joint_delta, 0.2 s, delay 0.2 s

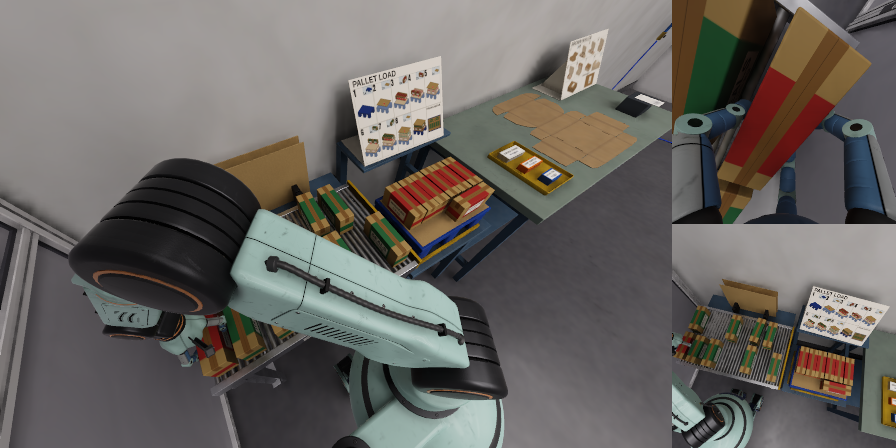R joints -52 44 99 -8 35 -31, 305 415 66, 0 -1 -100, 0 100 -1, 56, tips 0 -47 146, 22 21 143, -23 20 144. Torso joints 306. Base. Head -31 55. Camera 32 172 748, 49 -30 -82, -52 -85 0

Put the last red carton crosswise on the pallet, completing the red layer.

R500497503502497498483t500538488i488473491m514473490 B500500500
